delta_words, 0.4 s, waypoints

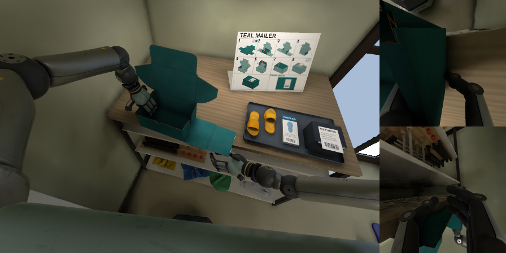R 123 691 323, -69 45 57, -64 -1 -77, 16, tips 0 -17 145, 23 16 146, 0 16 147, -23 16 146. L -212 625 541, 19 98 0, -87 16 46, 4, tips 0 10 142, 23 -13 145, 0 -11 145, -23 -10 145. Base. Head 6 54. Camera 1482, 0 81 58, 100 0 0

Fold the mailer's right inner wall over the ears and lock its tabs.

R right 15 up 48 away 17 cw 1 close 1t500500500i500500500m500500500r500500500 L left 1 down 9 near 2 tipaway 0 close 4t500483491i500510496m500510496r500508497 B500500500 E499500
